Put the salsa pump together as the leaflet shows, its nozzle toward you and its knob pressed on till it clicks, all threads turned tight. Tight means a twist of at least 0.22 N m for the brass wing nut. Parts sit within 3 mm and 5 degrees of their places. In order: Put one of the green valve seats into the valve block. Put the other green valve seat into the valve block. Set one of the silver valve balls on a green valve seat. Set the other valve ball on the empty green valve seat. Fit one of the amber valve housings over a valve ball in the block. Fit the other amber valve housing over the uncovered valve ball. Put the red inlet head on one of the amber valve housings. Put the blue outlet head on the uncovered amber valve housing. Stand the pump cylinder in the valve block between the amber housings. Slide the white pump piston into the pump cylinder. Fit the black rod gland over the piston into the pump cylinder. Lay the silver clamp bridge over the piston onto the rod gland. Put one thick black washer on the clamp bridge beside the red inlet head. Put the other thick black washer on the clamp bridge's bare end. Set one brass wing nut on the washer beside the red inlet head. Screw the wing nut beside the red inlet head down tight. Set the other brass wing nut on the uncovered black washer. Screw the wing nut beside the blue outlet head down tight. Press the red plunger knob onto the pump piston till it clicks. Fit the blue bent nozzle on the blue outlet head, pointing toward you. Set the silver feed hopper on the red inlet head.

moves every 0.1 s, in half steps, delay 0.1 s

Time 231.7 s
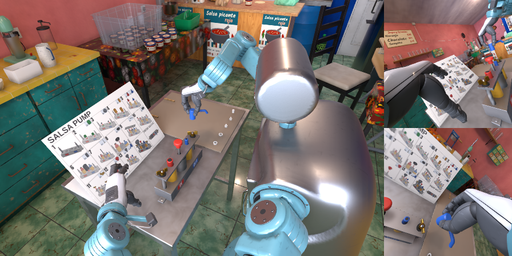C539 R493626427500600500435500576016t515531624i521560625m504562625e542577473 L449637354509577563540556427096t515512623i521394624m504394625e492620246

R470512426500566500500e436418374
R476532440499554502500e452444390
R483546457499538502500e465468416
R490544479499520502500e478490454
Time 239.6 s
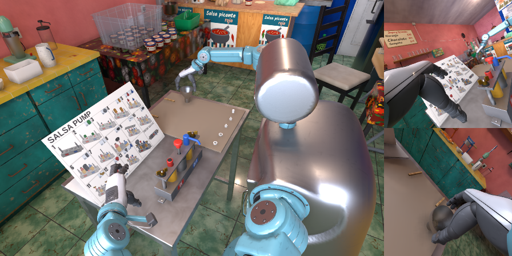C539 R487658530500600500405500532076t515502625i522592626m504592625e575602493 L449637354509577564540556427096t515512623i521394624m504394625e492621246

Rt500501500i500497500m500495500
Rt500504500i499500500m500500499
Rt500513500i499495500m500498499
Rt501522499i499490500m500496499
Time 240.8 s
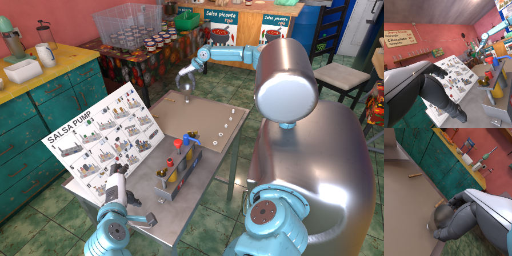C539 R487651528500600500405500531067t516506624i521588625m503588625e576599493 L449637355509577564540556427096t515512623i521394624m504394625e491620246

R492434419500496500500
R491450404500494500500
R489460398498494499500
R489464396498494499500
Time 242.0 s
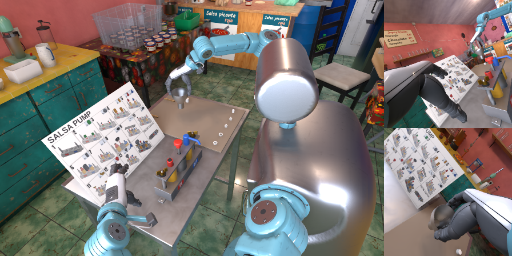C539 R482626464500600501402500520067t514506625i521588626m503588625e573583488 L449637354509577564540556427096t515512623i521394624m504394625e492620246

R490470394497494501500e458456473
R489470396499494502500e455458470
R490468394500494500500e451454462
R490468394500494500500t502521499m501492500e451452455
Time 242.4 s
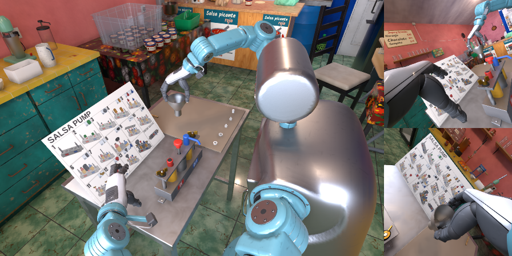C539 R480620441500600500401500516067t514506625i521588626m503588625e563573481 L449638354509577563540556427096t515512623i521394624m504394625e491620246

R490468394500494500500e452452450
R490468394498494499500e452454446
R490468394497494501500e453458441
R490472394499494502500e454462437
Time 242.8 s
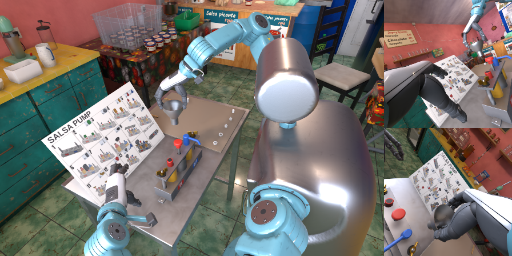C539 R478614421501600500401501512067t515506625i521588626m504588626e555565472 L449637354509577563540556427096t515512623i521394624m504394625e492620246

R490476394500494500500e454464432
R490484394500494500500e455470428
R491508397e454480430
R491532407499496502500e455490435
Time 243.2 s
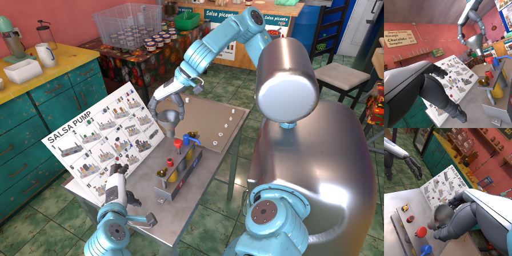C539 R476611396500600501400500508067t515506625i521588626m504588626e543556454 L449638354509577563540556427096t515512623i521394624m504394625e491620246

R494554435e461502454
R498564464498496499500e470510477
R499554487498498499500
R499534497
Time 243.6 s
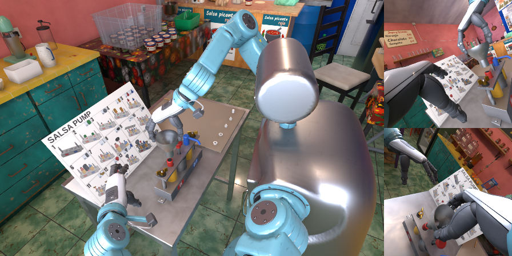C539 R475622386501600500400501506067t515506625i521588626m504588626e536558447 L449637354509577564540556427096t515512623i521394624m504394625e492620246

R500516500
hold
hold
hold
hold
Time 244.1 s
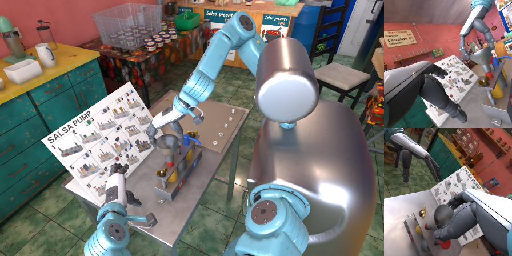C539 R475624386501600500400501506067t515506625i521588626m504588626e535558447 L449637354509577564540556427096t515512623i521394624m504394625e492620246

R500500500502500501500
R498502499503500499500
R499502497503500499500
R498502499
R500504500
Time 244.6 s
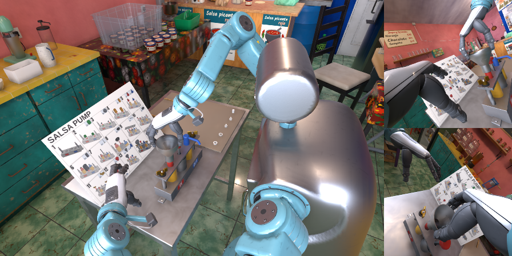C539 R475625386500600501400500506067t515506625i521588626m504588626e535558446 L449637354509577564540556427096t515512623i521394624m504394625e492620246

R500508500
R500510500
R500510500
R500508500
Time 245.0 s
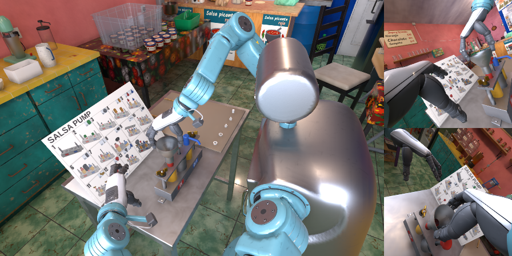C539 R475627386501600501400500506067t515506625i521588626m504588626e534559446 L449637354509577564540556427096t515512623i521394624m504394625e492620246

R500508500
R500510500
R500510500
R501510498
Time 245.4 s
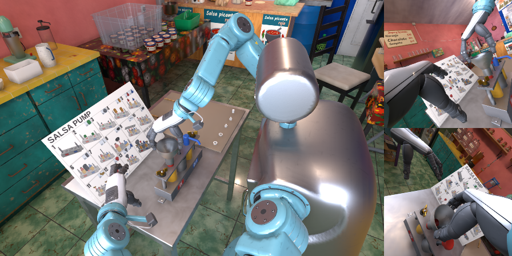C539 R475629386500600501400500506067t515506625i521588626m504588626e533559446 L449637354509577564540556427096t515512623i521394624m504394625e492620246

R501510498
R500510500
R500510500
R500508500
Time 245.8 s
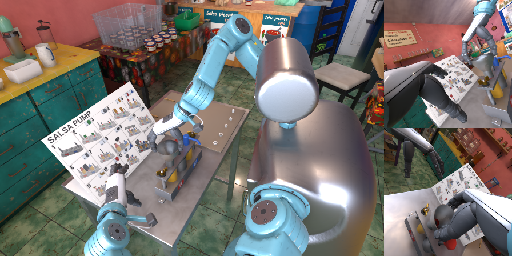C539 R475631386500600501400500506067t515506625i521588626m504588626e533560446 L449637354509577564540556427096t515512623i521394624m504394625e492620246

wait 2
Rt501516499i499490500m501494499
Rt500505500i500497500m500498500
Rt500499500i500501500m500501500
Rt500499500i500501500
Rt500499500i500502500m500502500
Rt500498500i500502500m500503500
Rt500496500i500504500m500505500
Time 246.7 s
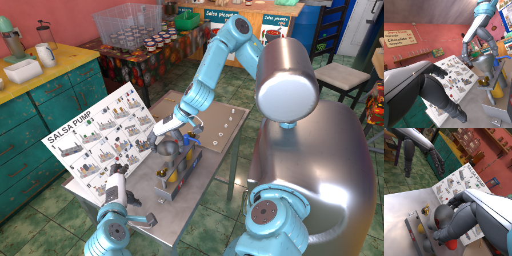C539 R475631386500600501400500506071t515504625i522590625m504590626e532560446 L449637354509577564540556427096t515512623i521394624m504394625e492620246

Rm500503500
Rm500502500
hold
R500496500 L501498498
R500478500i499500500 L501494491
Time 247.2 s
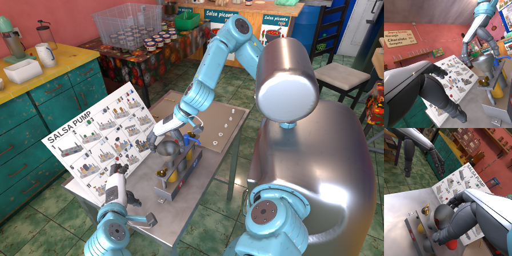C539 R475632386501600501400500506079t515500625i522594626m504593626e532560446 L449637354509577564540556427096t515512623i521394624m504394625e492620246

R505456503e521482502 L505490482
R524442519 L507486476
R545438538 L506484473
R565458557 L505482475
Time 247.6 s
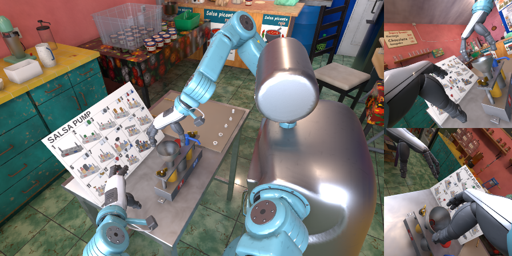C539 R478622389500600501400500506079t515500625i521594625m504593626e540556451 L450635350509577564540556427096t515512623i521394624m504394625e495617243

R580478567e566514581 L507482476
R587490571e567530590 L508484474
R586492573498500499500e567544590 L506484473
R584490572e577544582 L504486476
